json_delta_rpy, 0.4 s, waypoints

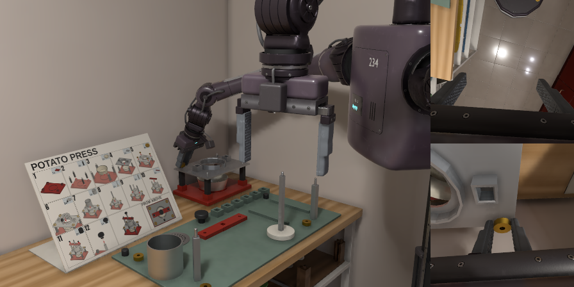R 504 -675 124, 30 -31 -90, 71 71 -1, 26. L 378 278 423, 0 0 -100, -78 62 0, 110. Base. Camera 531 887 615, -9 -96 -26, -100 10 -1

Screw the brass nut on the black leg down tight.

{"right": {"position": {"x": 3.6, "y": 1.0, "z": -1.5}, "rotation": {"roll": 0.3, "pitch": -0.3, "yaw": -36.2}, "grip": 0.17}, "left": {"position": {"x": -0.3, "y": -0.4, "z": 0.3}, "rotation": {"roll": -0.1, "pitch": 0.0, "yaw": 0.0}}, "base": {"forward": 0.0, "left": 0.1, "turn_left": 0.0}}
